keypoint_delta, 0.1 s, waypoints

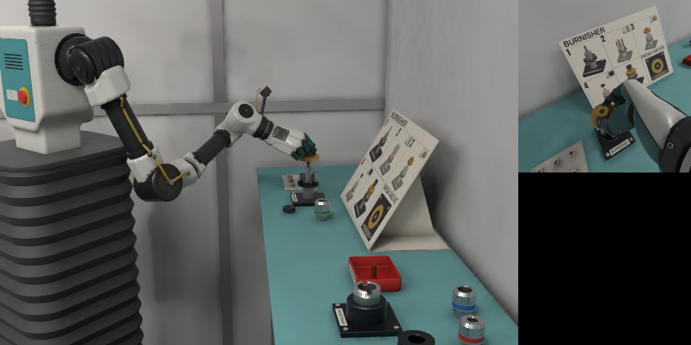R 131 425 1758, 52 64 57, 75 -2 -66, 11, tips 15 29 124, 15 65 125, 7 45 62, -10 43 56, -22 42 51. Base. Camera 578, 0 27 96, 100 2 0

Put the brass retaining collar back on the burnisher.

R500509500508499493492500507t502520494i503480493m500499501r500500500l500500500 B500500500
